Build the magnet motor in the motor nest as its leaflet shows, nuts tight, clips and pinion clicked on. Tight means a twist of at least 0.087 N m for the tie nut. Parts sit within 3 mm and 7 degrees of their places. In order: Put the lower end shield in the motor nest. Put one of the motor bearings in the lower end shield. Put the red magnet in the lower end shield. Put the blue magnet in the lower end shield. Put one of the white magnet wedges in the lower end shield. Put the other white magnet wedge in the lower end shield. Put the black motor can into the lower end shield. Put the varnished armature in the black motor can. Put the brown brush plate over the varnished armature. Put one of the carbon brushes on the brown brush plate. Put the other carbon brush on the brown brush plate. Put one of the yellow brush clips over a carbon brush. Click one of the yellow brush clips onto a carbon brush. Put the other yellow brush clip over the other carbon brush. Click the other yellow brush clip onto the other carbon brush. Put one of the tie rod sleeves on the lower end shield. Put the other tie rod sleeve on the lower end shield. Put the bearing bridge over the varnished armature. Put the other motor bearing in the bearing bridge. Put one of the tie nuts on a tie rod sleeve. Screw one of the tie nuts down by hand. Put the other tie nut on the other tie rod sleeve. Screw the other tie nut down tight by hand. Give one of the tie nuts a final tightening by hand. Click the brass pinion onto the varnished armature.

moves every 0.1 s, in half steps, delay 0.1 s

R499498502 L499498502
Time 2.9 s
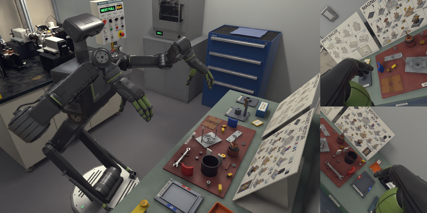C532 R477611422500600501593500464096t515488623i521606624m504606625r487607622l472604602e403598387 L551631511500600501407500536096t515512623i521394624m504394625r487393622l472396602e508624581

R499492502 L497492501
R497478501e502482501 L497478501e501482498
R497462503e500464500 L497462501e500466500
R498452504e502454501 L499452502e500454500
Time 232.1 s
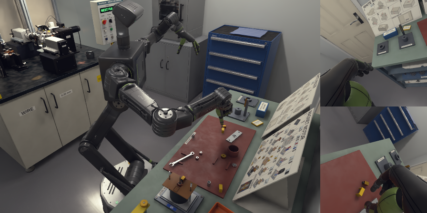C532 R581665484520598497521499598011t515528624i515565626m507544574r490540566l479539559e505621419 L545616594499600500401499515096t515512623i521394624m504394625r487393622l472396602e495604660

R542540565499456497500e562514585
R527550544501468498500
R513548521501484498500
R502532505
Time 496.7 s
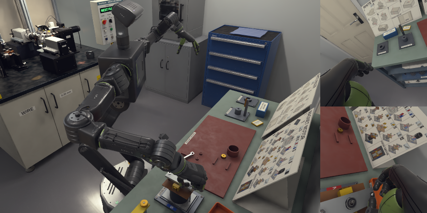C532 R529663380502600501599498516006t517532607i518562607m506543574r490540566l478539559e435610399 L544616593499600500401499515096t515512623i521394624m504394625r487393622l472396602e495604660

R500496504499486497500t500505499i500496500
R501498503501488498500
Rt500504500i500495501
R499498502t500497500i500495500
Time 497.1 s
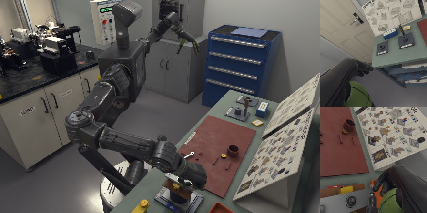C532 R529663380503600501597497523001t518535606i518559608m506543574r490540566l478539559e436610399 L544616594499600500401499515096t515512623i521394624m504394625r487393622l472396602e495604660

Rt500497500i501495500
Ri501494500
Rt500500499i500499499
Rt500503499i500498498m500500499r500500499
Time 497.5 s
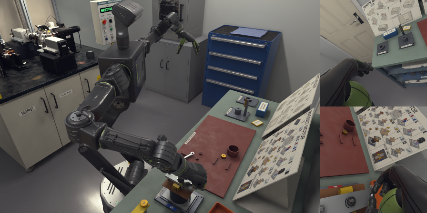C532 R529662380503600501597497523001t517533606i519554609m506543574r490540566l478539559e436610399 L544616594499600500401499515096t515512623i521394624m504394625r487393622l472396602e495604660

Rt500504498i500498497m500500497r500500497l501500498
Rt501504499i501496498
R497498501500504500500t501504498i501495497m500500497r500500497l501500497
R497498501500530500500t500505498i501494497m500500497r500500497
R497498501499560502500i501493497m500500497l500500498
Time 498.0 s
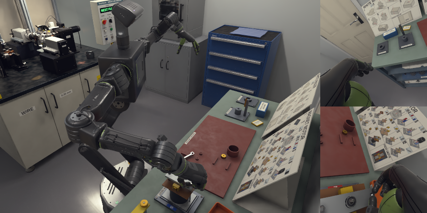C532 R529663380503600501598497522000t518535606i519555608m506543571r490540563l479539557e436610399 L544616594499600500401499515096t515512623i521394624m504394625r487393622l472396602e495604660

R496498500500576500500t501506497m500500497r500500497l500501498
R496500500500580500500i501492496m500500497l500501498
R496500500500580500500m500500497r500501497l501501498
R495500502500582500500e504502500
